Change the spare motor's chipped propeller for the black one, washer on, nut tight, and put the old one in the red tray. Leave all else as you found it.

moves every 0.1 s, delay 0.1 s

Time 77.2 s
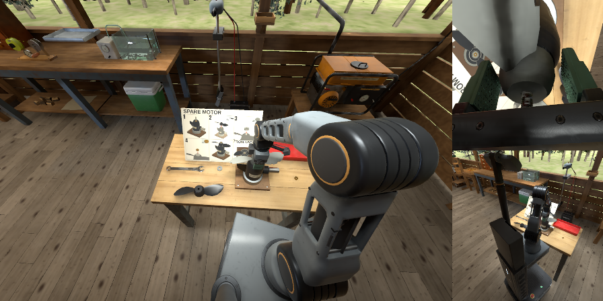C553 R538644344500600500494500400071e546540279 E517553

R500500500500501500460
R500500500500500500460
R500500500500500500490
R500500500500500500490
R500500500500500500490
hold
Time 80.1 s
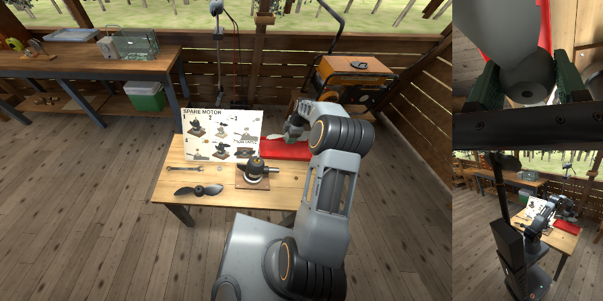C553 R591655385500600499491499400056e567568311 E517553

R519530516
R511521510
R504510504
R501503501
hold
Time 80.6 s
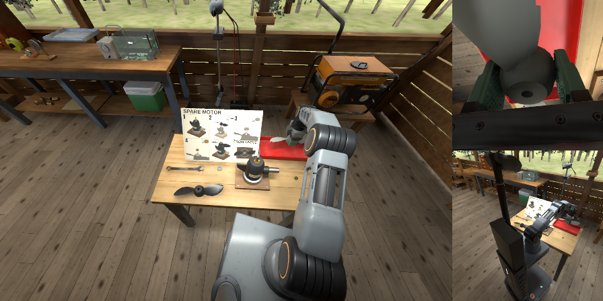C553 R596663389500600500491500400056e571578316 E517553

hold
R500507501
R500515502500499500500
R500525502500498500500
R500531502
R500532501501499500500
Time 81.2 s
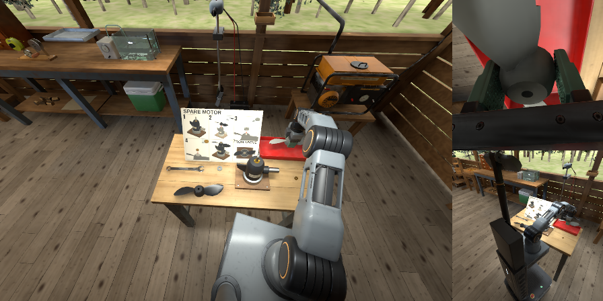C553 R596673389500600499492499400056e572585318 E517553

R500530501
R500524500
R500517500
R500511500
R500508499
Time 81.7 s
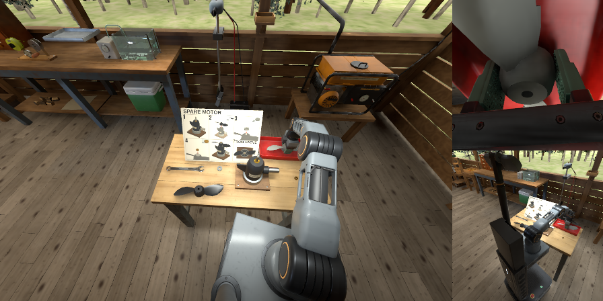C553 R596684390500600500493500400056e572592320 E517553

R500504500
hold
R500499500
hold
R500500500500500500515
hold
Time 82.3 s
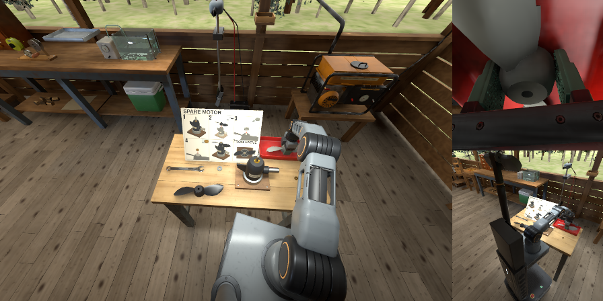C553 R596686390500600500493500400056e572592321 E517553

hold
hold
hold
hold
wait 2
R500491500
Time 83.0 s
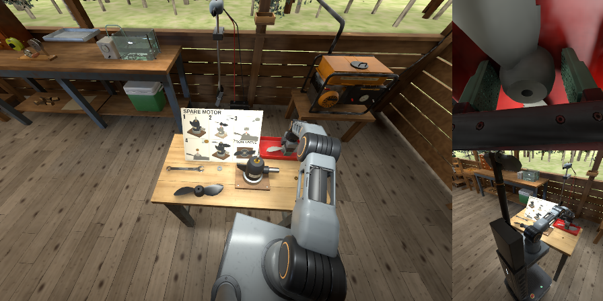C553 R596685390500600500493500400071e572592321 E517553

R500481500
R499473500501500498500
R498469500503500496500
R491462500508500490500
R483456499514500484500
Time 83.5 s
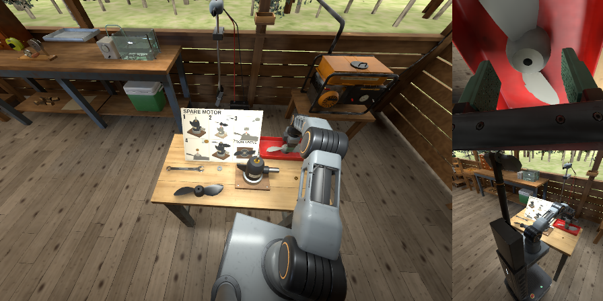C553 R594671390508599506493507400071e569579316 E517553

R473453498518500481500
R468454496520501481503
R465457494520500484500
R463461493519499487500
R460465491518499489500
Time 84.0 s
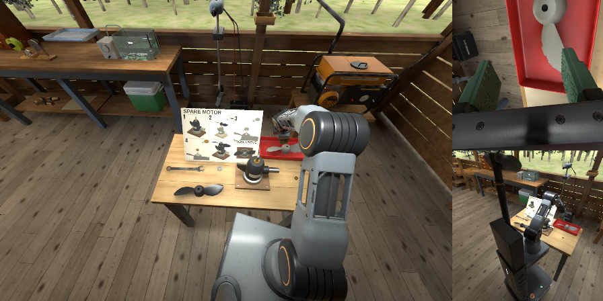C553 R577647388538584539501542409072e553554301 E517553

R458468489518499491504
R454470486517499494500
R452473483515498498500
R450479481512497502500
R448483479509497506500
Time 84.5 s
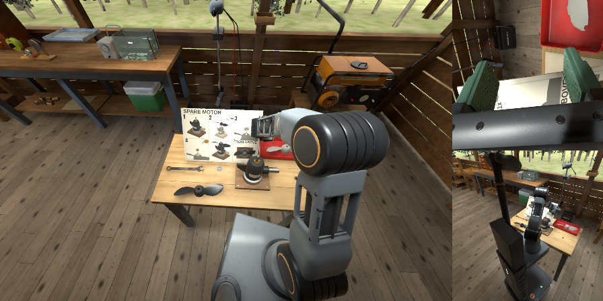C553 R552632380542565563509566425076e542544286 E517553

R448489478506496508500
R447493476504496509503
R447499474503496510500
R447503473502496511504
R448509472497496512500
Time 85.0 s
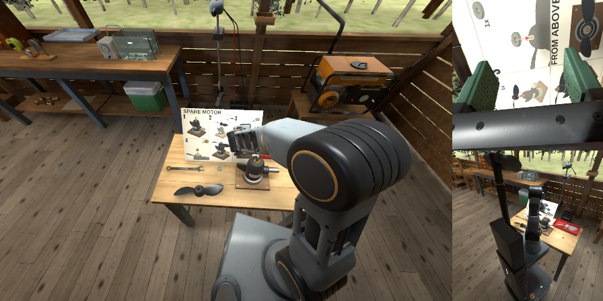C553 R523629367527565571503574432080e537540275 E517553

R449513470493496513500
R450518469488496513500
R451522468484497512500
R453526468481497511500
R455529467479498509500
